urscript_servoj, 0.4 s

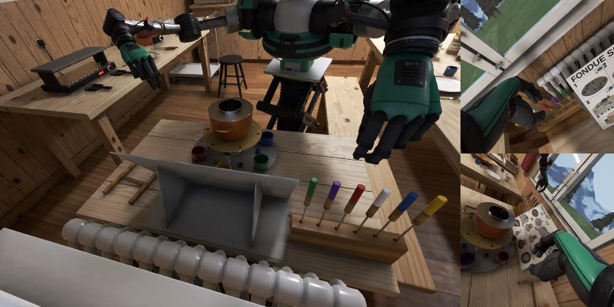R joints 96 39 -61 50 117 -84 -64, 656 -229 993, 6 24 -97, 26 93 25, 22, tips 15 28 124, 23 65 126, 6 65 125, -10 41 66, -22 39 59. L joints 112 48 -83 60 73 -74 30, 698 383 1023, -2 -4 -100, -96 -28 3, 22, tips 15 -28 124, 23 -65 125, 6 -66 125, -10 -40 66, -22 -39 59. Torso joints 179. Base. Camera 1034 368 1261, -58 -47 -67, -58 81 -7
servoj([1.6688, 0.6860, -1.0599, 0.8708, 2.0338, -1.4616, -1.1155]) # right
rq_move(197) # right
set_thumb([0.015, 0.028, 0.124]) # right
set_index([0.023, 0.065, 0.126]) # right
set_middle([0.006, 0.065, 0.125]) # right
set_ring([-0.010, 0.041, 0.066]) # right
set_little([-0.022, 0.039, 0.059]) # right
servoj([1.9559, 0.8311, -1.4497, 1.0501, 1.2814, -1.2951, 0.5153]) # left
rq_move(196) # left
set_thumb([0.015, -0.028, 0.124]) # left
set_index([0.023, -0.065, 0.125]) # left
set_middle([0.006, -0.066, 0.125]) # left
set_ring([-0.010, -0.040, 0.066]) # left
set_little([-0.022, -0.039, 0.059]) # left
set_torso([0.179])
set_base([0.000, 0.000, 0.0000])

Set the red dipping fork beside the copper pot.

servoj([1.6695, 0.6877, -1.0591, 0.8731, 2.0347, -1.4626, -1.1141]) # right
set_thumb([0.015, 0.029, 0.125]) # right
set_little([-0.021, 0.039, 0.060]) # right
servoj([1.8997, 0.7911, -1.4665, 0.9470, 1.2285, -1.2308, 0.5174]) # left
rq_move(195) # left
set_thumb([0.015, -0.028, 0.125]) # left
set_middle([0.006, -0.066, 0.126]) # left
set_little([-0.021, -0.039, 0.059]) # left
set_base([0.000, 0.000, -0.0001])
